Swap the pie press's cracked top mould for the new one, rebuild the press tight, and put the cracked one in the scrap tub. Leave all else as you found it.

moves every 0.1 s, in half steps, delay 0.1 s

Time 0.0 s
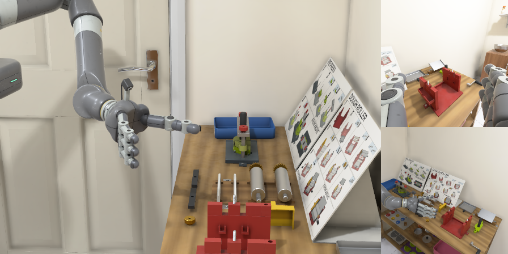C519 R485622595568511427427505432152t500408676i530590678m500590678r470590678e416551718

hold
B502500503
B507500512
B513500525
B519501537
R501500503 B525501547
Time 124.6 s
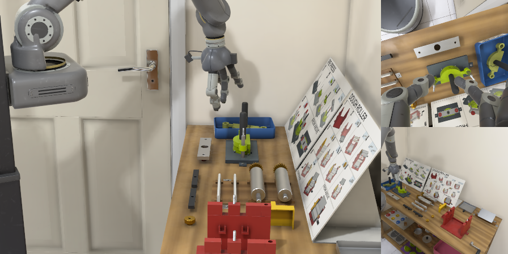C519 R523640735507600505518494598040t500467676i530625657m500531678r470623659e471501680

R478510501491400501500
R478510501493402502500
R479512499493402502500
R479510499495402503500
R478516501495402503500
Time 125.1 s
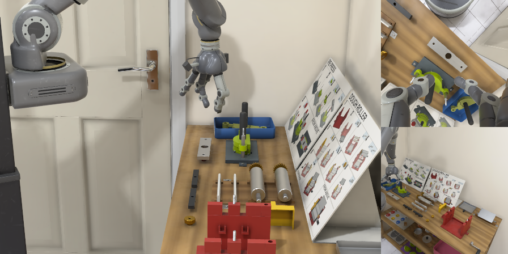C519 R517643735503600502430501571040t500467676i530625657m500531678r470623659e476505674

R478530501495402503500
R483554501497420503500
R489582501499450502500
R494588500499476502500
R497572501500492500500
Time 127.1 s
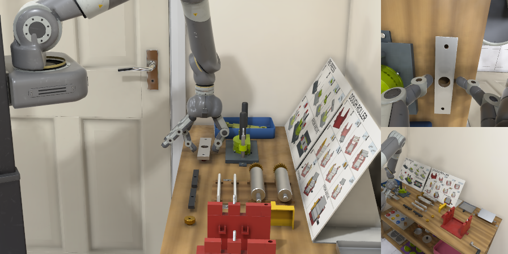C519 R512678735500600500400500507048t500464676i530625657m500535678r470623659e490529681

hold
Rt500506499m500492500
Rm500490500
Rt500506500m500495500
Rt500505500m500495500
Rt500501500m500498500
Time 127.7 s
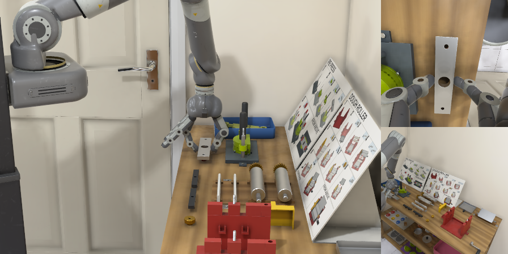C519 R512678735500600500400500507035t500469676i530625657m500528678r470623659e490529681

Rt500506498i500498502m500487496r500499500
Rt500513495i500494505m500477491r500496503
Rt500519494i500491508m500470488r500493506
R502490501t500518494i500492507m500472489r500493505
R500472500t500519494i500492506m500471489r500495504
R500446500i500492506m500472489r500495503
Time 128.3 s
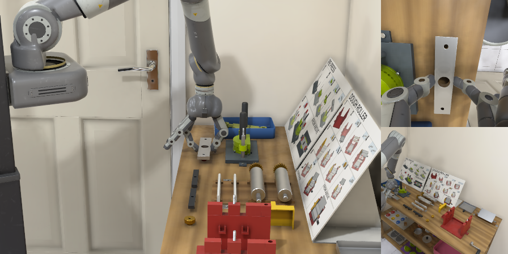C519 R512677735500600500400500507032t500470675i530617664m500525677r470613667e490527680

R500420500i500494504r500494504
R501404498
R498394499r500494503
R510394501
R527400503i500503498r500496502
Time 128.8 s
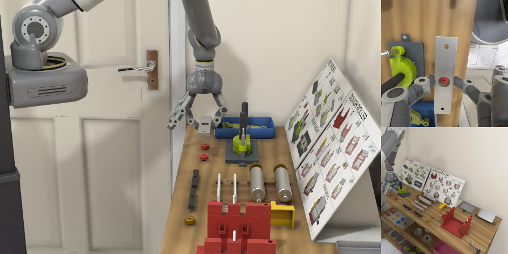C519 R512652735501600500400501506032t500470675i530604673m500525678r470604672e481511672

R555424506r500494503
R586460508
R604488512
R608502511r500496501
R586514508
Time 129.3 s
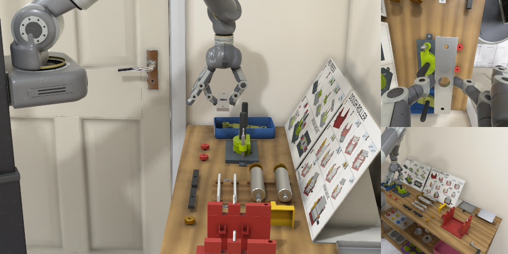C519 R533639737500600500400500506032t500470675i530604673m500525678r470598675e485516672

R551528505e527548509
R523528501
R506514502
hold
hold
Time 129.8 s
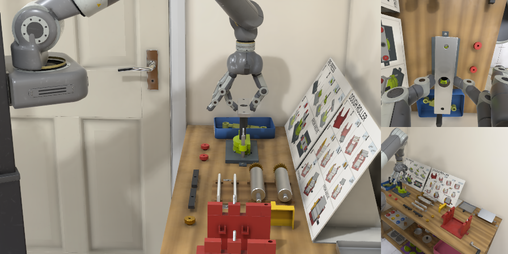C519 R543644738500600500400500507032t500470675i530604673m500525678r470595676e489524674

hold
R501500498
R501498498
R501498498
hold
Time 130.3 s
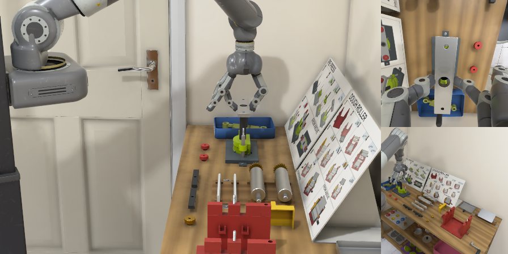C519 R543644738500600500400500507032t500470675i530604673m500525678r470595676e489523673

hold
R500512500
R500524500499498502500
R500532500
R500532500
R498528499
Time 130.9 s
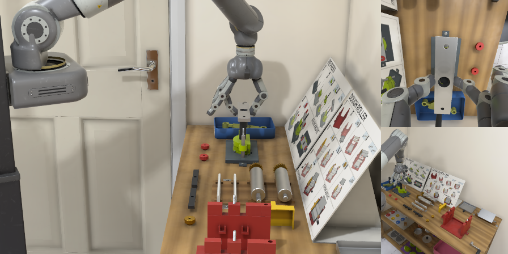C519 R543650738499600500400499506032t500470675i530604673m500525678r470595676e491528675

R498524499
R500518500
R501516498
R500516500
R500518500
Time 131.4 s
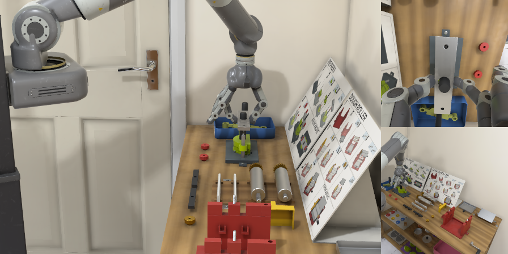C519 R543656738499600500400499506032t500470675i530604673m500525678r470595676e492531676

R500518500
R500518500
R498510499
R498502499
hold
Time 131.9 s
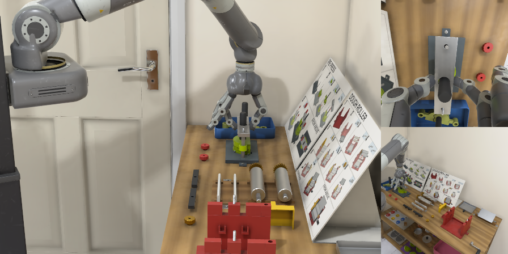C519 R543660738499600500400499506032t500470675i530605673m500525678r470595676e493533676

R500500500
R500502500t500514496i500502498m500478493r500500501
Rt500505499i500501499m500492498r500500501
Rt500499500i500501500m500501500r500499500
Rt500498500m500502500r500499500
Rt500497500i500503498m500503500
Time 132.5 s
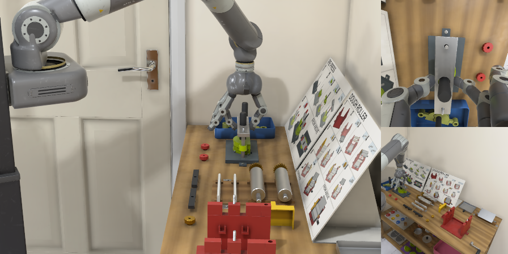C519 R543660738499600500400499506035t500469676i530603674m500527678r470594676e493533676

Rt500496500m500503500
Rt500495500i500510493m500505500r500515492
R500498500t500497500i500513491r500520489
Ri500516488r500520488
Rr500516488
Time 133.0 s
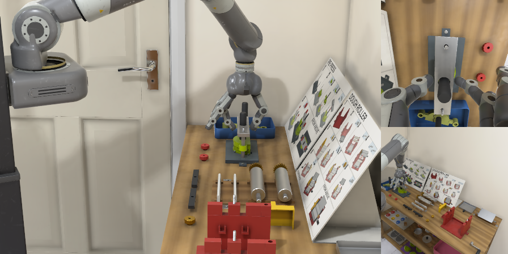C519 R543661738499600500400499506045t500464676i530614666m500533678r470610668e493533676

Ri500508493r500511491
Rr500508494
hold
hold
R500496500i500501499
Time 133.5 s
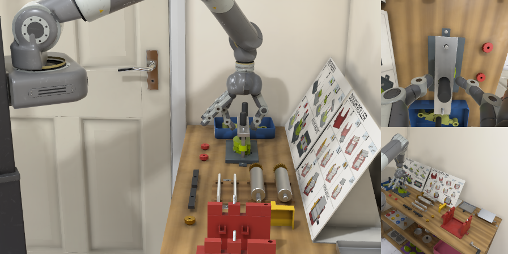C519 R543660738499600500400499506046t500464676i530624658m500533678r470625657e493533676

R500474500
R500446500
R498418499r500500499
R489406503500498500500
R456432513500494500500r500501499
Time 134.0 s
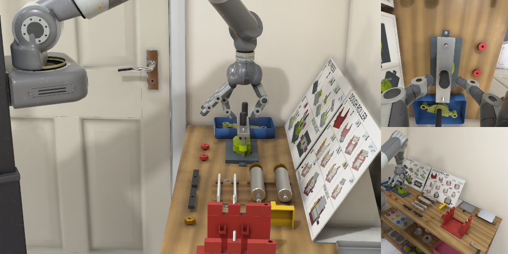C519 R543647738500600500400500505046t500464676i530625657m500533678r470623659e488523674

R423468523499488502500r500503497
R404498529499484502500r500503497
R401520530500484500500r500505496e484478509
R411544525500486500500r500503497e496498518
R430566521500488500500e506518525
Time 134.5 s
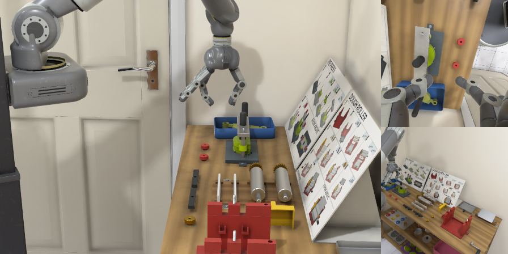C519 R520643745500600500400500493046t500464676i530625657m500533678r470621660e483514676

R460588512r500504496
R486598504r500503497
R498586499500498500500
R498562499
R500530500r500503497
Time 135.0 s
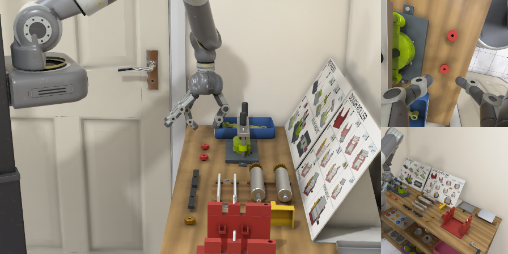C519 R513666747500600499401500488046t500464676i530625657m500533678r470620661e488527684

R500508500
Rr500503497
Rr500503497
Rr500503497
Rr500503497
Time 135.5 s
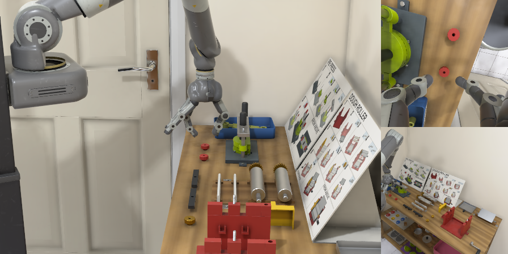C519 R513669747500600500401500488046t500464676i530625657m500533678r470617664e489527684

R502510501t500505500m500495500r500508493
R502526501
R500538500
R499538502502500501500t500504499i500498502m500493498r500504496
R500532500t500500501i500500501m500499500r500504496
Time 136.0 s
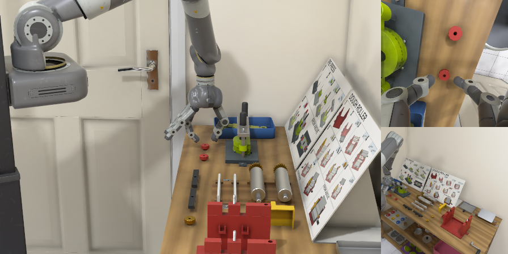C519 R513676747500600500401500488035t500469676i530625657m500528678r470621660e490533686

R503526499t500500501m500501500r500505496
R500520500r500503497
Rr500505496
Ri500501499r500502498
Rt500500499
